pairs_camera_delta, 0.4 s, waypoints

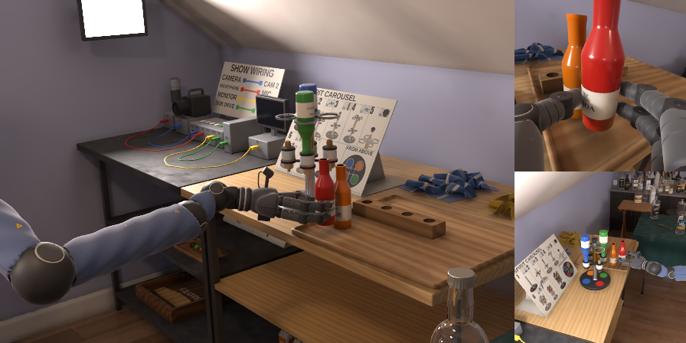R 157 87 1796, 99 10 9, 7 25 -97, 43, tips 0 -33 176, 15 32 178, -15 32 178. Base. Camera 663, -6 -96 -27

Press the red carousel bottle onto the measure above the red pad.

position x=-35 y=-78 z=+6 rotation rx=-25.8 ry=-1.1 rz=-4.5 grip=-15 thumb thumb_x=+0 thumb_y=+10 thumb_z=-3 index index_x=+0 index_y=-8 index_z=-2 middle middle_x=+0 middle_y=-8 middle_z=-2 | base forward=+0 left=+0 turn_left=+0.0
